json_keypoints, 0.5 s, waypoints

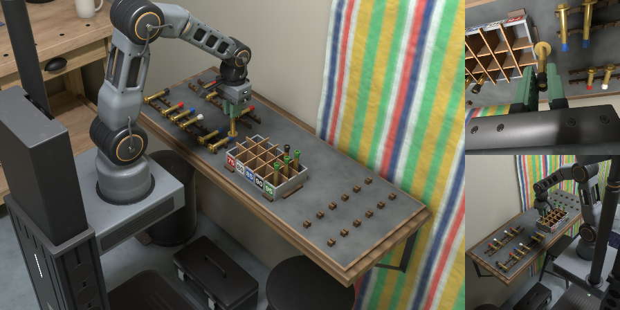R 422 -29 179, -2 0 -100, 2 100 0, 15. Base. Camera -535 -1077 1216, 51 56 -65, 74 -67 1
{"arm": {"points": [424.0, -28.7, 299.4, 421.8, -46.8, 179.5, 422.4, -11.6, 179.4]}, "base": [0.0, 0.0, 0.000]}

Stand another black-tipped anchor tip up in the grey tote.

{"arm": {"points": [442.4, -195.2, 300.2, 440.2, -210.4, 180.3, 440.8, -181.0, 180.1]}}
